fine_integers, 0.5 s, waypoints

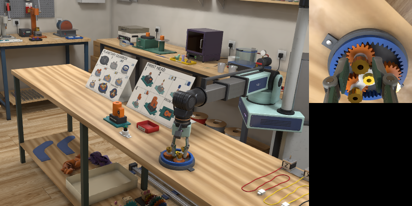R 491 626 61, 0 0 -100, 99 -10 0, 34. Base. Camera 503 1917 707, 8 -94 -32, -99 -10 5
49123,62639,6117,23326,21029,7,3429,0,0,0

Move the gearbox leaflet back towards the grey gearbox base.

49121,62642,7614,23402,20945,7,3245,3,-2,0
